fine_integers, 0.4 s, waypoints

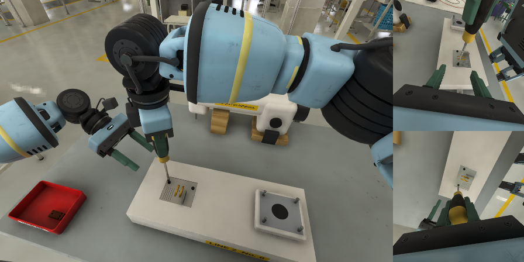R 418 113 225, 0 0 -100, -91 -41 0, 29. L 447 182 137, -27 -81 -52, -95 31 1, 59. Base. Head 6 45. Camera 162 8 530, 71 7 -70, 10 -99 0
41769,11309,22490,-26372,17063,-7,2887,44653,18210,13670,13015,-17859,7110,5880,0,0,0,1004,7785

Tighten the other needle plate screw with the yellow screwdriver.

41602,11233,22870,-30948,4906,-48,31,44632,18213,13717,13017,-17866,7116,5880,-1,2,-1,1007,7785
